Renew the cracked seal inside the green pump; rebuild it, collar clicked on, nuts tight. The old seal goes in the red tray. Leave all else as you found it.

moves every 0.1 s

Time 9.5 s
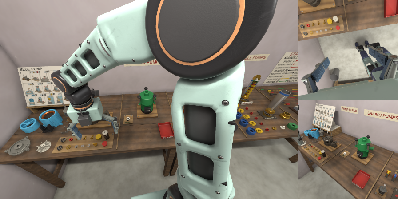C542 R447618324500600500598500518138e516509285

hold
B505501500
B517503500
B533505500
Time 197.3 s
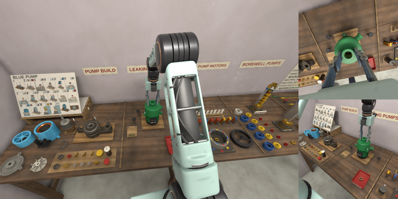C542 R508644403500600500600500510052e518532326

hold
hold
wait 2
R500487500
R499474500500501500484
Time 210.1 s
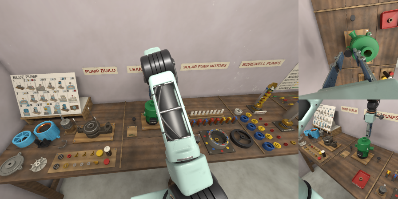C542 R507644419500600500535500406038e509547336

R500500500500443501500
R500499500500442500500
R500500500500443500500
R500500500499444500500
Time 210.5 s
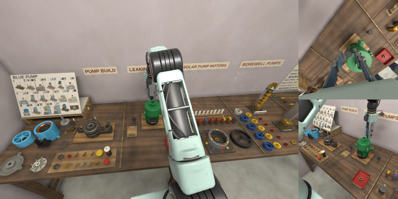C542 R507644419500600500594500466038e515545336

R500500500499443500500
R500500500500444501500
R500500499500444501500
R500500500500443500500
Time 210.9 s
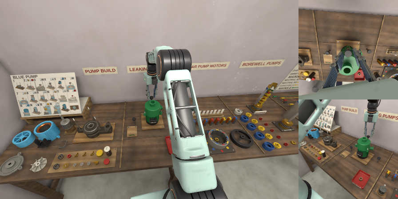C542 R507644419500600500592500540038e520545337

R499500500500443500500
R500500500500444500500
R500500500500444500500e508502502
R500500500499442500500
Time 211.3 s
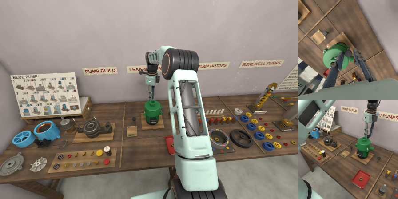C542 R507643419500600500530500595038e525546338

R500500500499443500500
R500500500500444501500
R500499500500443501500
R500500500500443500500
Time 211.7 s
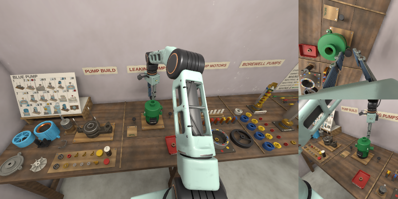C542 R507643419500600500437500578038e530547339

R500500500500443500500
R500500500500443500500
R500500500500442501500
R500500500500447501483
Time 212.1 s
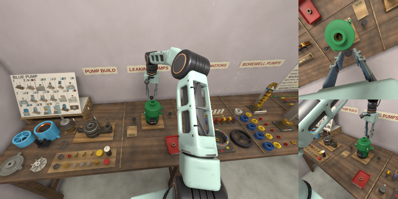C542 R507643419500600500400500502038e535549340

R500500500500468500500
R500500500500489500500
hold
hold
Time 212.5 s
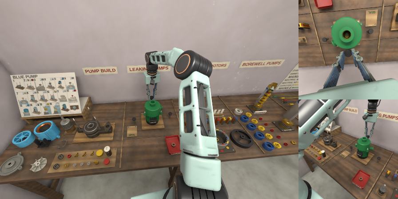C542 R507643419500600500404500473026e537550340

hold
R500500500500500500492
hold
hold
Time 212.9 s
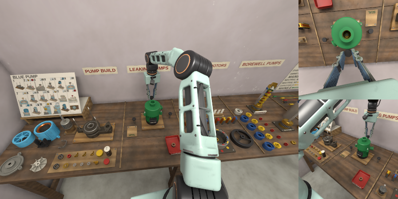C542 R507643419500600500404500474026e537550340

hold
hold
R500500500500524500500
R500500500500548500500
R500500500500556500500
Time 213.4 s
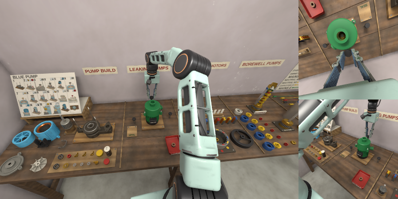C542 R507643419500600500400500509026e535549340

R500500500500556500500
R500500500500557499500
R500500500500557499500
R500500500500557499500
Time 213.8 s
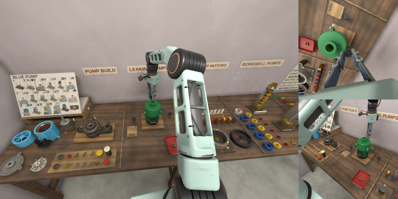C542 R507643419499600500441500581026e530547339

R500500500500558499500
R500500500500558499500
R500500500500556500500
R500500500500556500500
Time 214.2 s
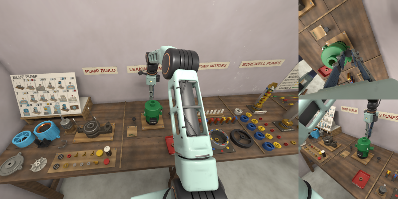C542 R507643419500600500525500597026e524545337

R500500500500557500500
R500500500499558499500
R500500500499556499500
R500500500500557500500
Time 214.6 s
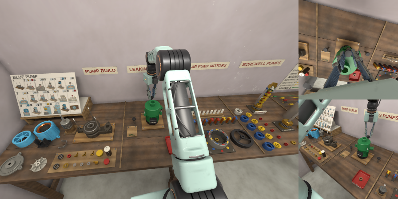C542 R507643419500600499590500544026e519545337

R500500500501557500500
R500500500500557499500
R500500500500557499500
R500500500500556499504
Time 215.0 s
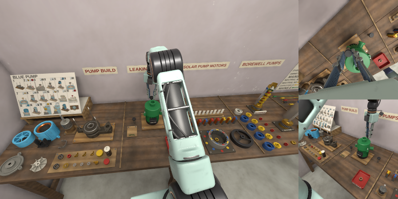C542 R507643419500600500592500460026e513546336

R501500500500556499500
R500500500500557499500
R500500500500557499500
R500500500500558499500
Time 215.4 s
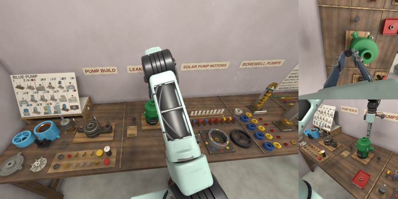C542 R507643419499600500529500404026e508547336

R500500500500557499500
R500500500500556499500
R501500500500557499500
R501500500500557499500
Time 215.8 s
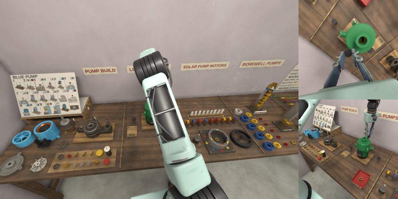C542 R507643419500600500446500416026e503549335

R500500500500557499500
R500500501501557500500
R500500501501553499504
R500500501500533499500
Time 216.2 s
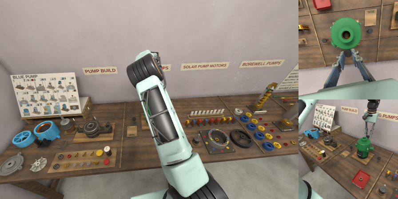C542 R507643419499600500401499485025e498551335

R500500501500511499513
hold
hold
hold
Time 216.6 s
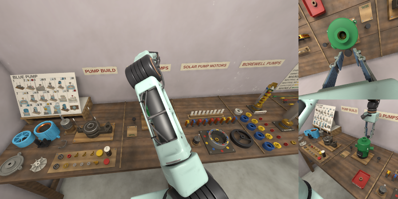C542 R507643419500600500400500495038e498552335

R500500500500496500500
R500500500500476500500
R501500500500454500500
R501500500500445501500
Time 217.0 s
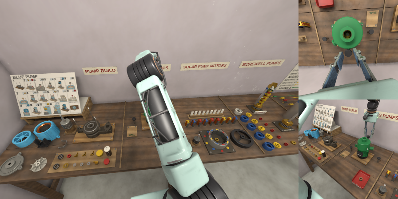C542 R507643419500600500408500460038e500550335

R500500500500443501500
R500500500500443500500
R500500500500442500500
R500500500500444500500
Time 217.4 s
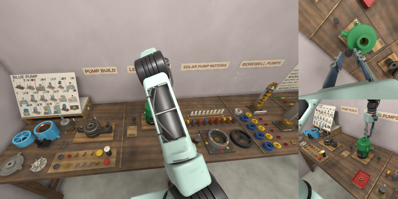C542 R507644419500600500462500408038e505548335

R500500500500444500500
R500500499499443501500
R500500500499442501500
R500500500500444500500
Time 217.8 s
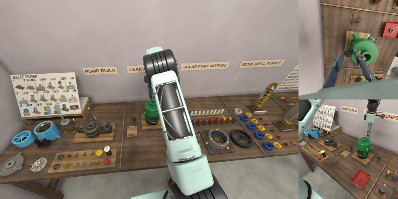C542 R507644419500600500555500416038e511546336

R499500500500444500500
R500500500500443500500
R501500500500442501500
R500500500499442501500
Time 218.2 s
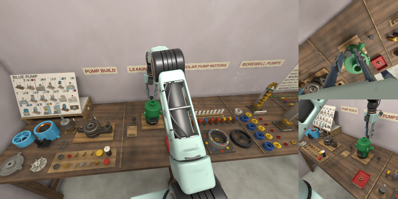C542 R507643419500600500599500487038e516545336

R500500500500444500500
R500501500500444500500
R500500499500443500500
R500500500500443500500
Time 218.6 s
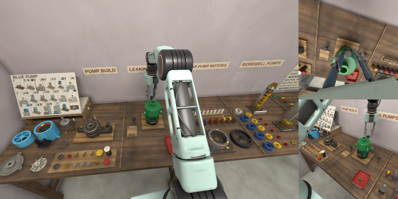C542 R507643419500600500574500567038e521545337

R500500500500443500500
R500500500499442500500
R500500500499443500500
R500500500500444501500
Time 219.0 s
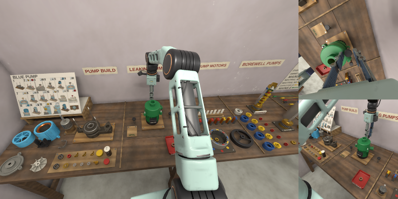C542 R507643419500600500508500600038e527546338

R500500500500443501500
R500500500500444500500
R499500500500443500500
R500500500500443500500
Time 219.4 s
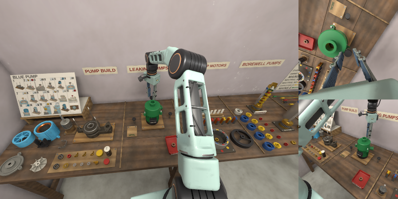C542 R507643419500600500422500563038e532548339

R500501500500443500500
R500500500500443500500
R500500500499447501462
R500500500499466501500
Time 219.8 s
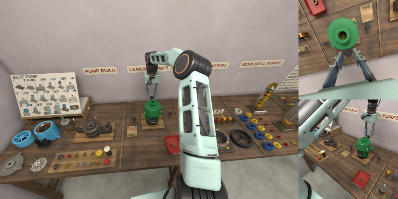C542 R507643419500600500401500483035e537550340

R501501500500489500500
R500500500
hold
hold
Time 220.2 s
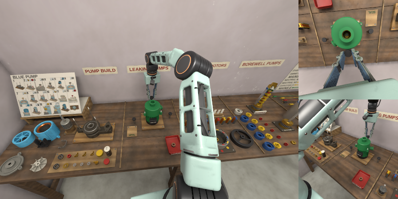C542 R507644419500600500404500474026e537550340

hold
hold
R500500500500523500500
R500500500500547500500
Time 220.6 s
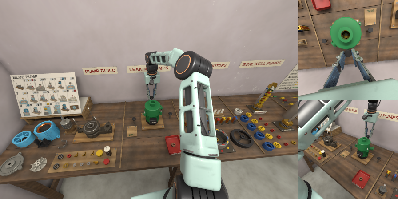C542 R507644419500600500401500487026e537550340

R500500500500556499500
R500500500500555499500
R500500500500556499500
R500500500500556499500
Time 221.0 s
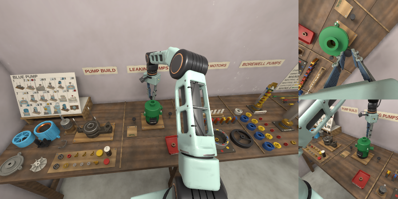C542 R507644419499600500424500566026e532548339

R500500500500556499500
R500500500500556499500
R500500500500556499500
R500500500500555499500
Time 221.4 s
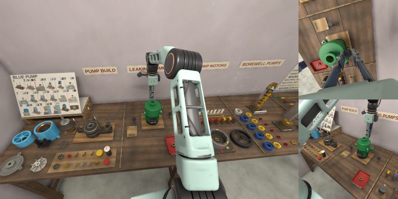C542 R507644419499600500489500599026e527546338

R500500500499556499500
R500500500499556500500
R500500500500555500500
R500500500500556500500
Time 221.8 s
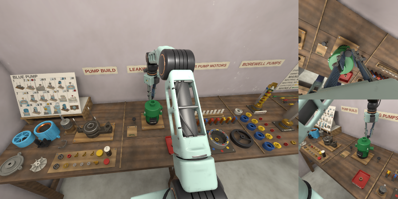C542 R507644419500600500567500574026e521545337

R500500500500556499500
R500500500500555499500
R500500500500556500500
R500500500500557500500
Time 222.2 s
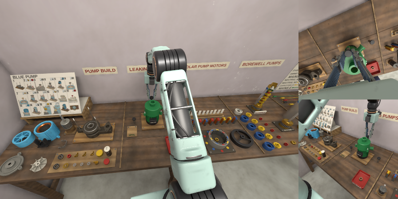C542 R507644419500600500599500488026e516545336

R500500500500556499500
R500500500500556499500
R501500500500555499500
R501500500500556499500
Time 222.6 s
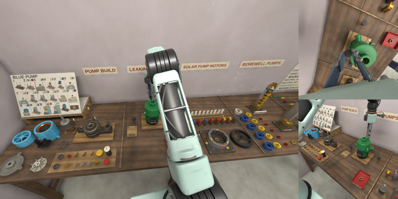C542 R507644419499600500565500424026e511546336

R501500500500555499500
R501500500500557499500
R501500500500556499500
R501500500500556499500
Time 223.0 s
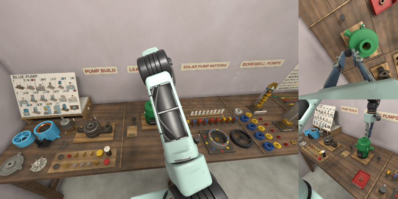C542 R507644419499600500487500401026e506547335

R501500500499556499500
R501500500499553499500
R501500500500533499500
R501500500500511500500
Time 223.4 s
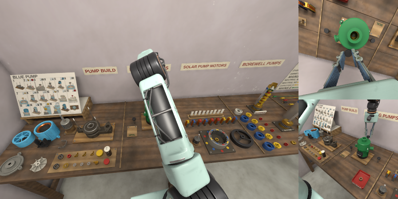C542 R507644419500600500419500441026e501549335

hold
hold
R500500500500509500500
R500500500500518500500
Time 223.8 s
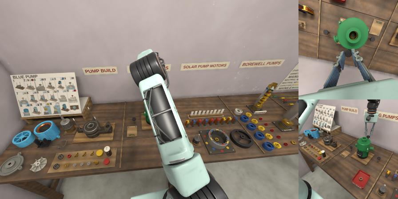C542 R507644419500600500415500447025e501550335

R500500501500521500500
R500499501500520499500
R500499501500513499500
hold
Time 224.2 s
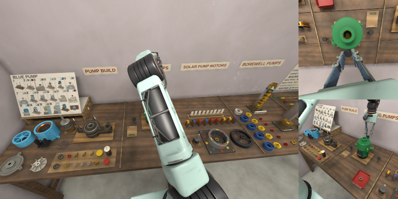C542 R507644419500600499405500470025e500551335

R501499501501502500500
hold
hold
R500499501500501500516
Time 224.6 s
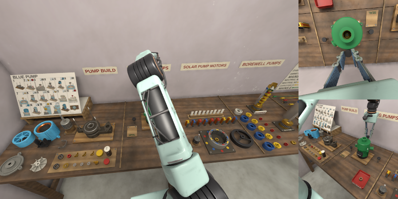C542 R507644419500600500404500471025e500551335

hold
hold
hold
R500501499
